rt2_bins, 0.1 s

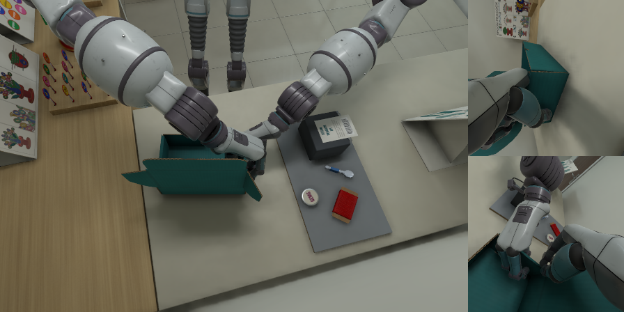R 770 117 930, 27 2 -96, -3 100 1, 0, tips 20 52 152, 30 66 155, 6 64 154. L 744 132 852, 72 -3 -69, 3 100 0, 3, tips 22 -52 151, 29 -76 153, 6 -75 154. Base. Camera 1036 75 1633, -40 2 -92, -4 100 4

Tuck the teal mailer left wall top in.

0 128 127 126 128 128 128 255 128 128 128 128 128 128 128 128 128 127 128 127 128 128 128 255 127 133 131 128 123 130 128 126 130 128 128 128
